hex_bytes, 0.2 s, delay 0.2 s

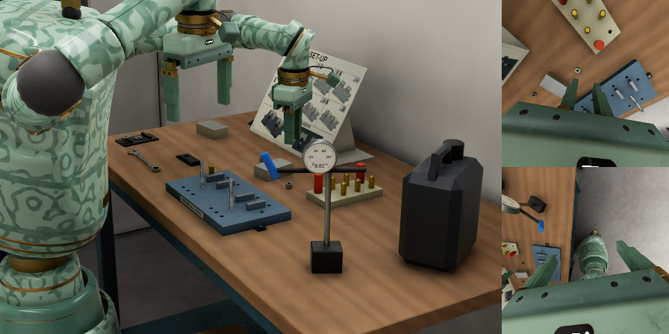R -85 383 1298, -1 100 0, -63 0 -77, 110. L 88 582 1730, -1 100 0, -42 0 -91, 27. Base. Camera 716, 0 35 94, 100 1 0

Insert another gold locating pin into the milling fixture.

8008008008008008000009927E58C981180669CC09800800800
